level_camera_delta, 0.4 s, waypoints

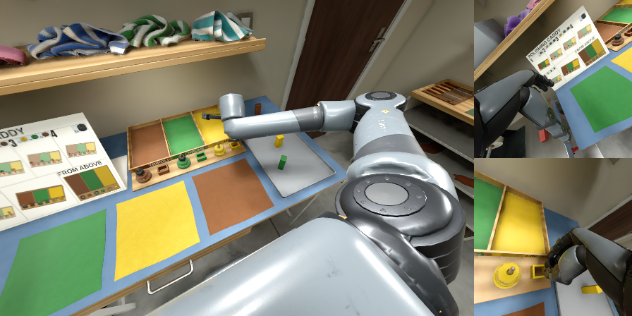R -17 468 510, 0 100 0, 13 0 99, 20, tips 17 26 123, 25 62 125, 6 63 124, -14 42 56. L -628 286 -79, 0 100 1, 43 1 -90, 96, tips 17 13 122, 29 -106 123, 6 -107 125, -18 -107 121. Base. Head -26 52. Camera 1392, 0 78 62, 100 0 0

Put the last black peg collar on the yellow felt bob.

R458497478500475500485t502516496i499490497m500494498r500500500 L500500500 B500500500 E501500
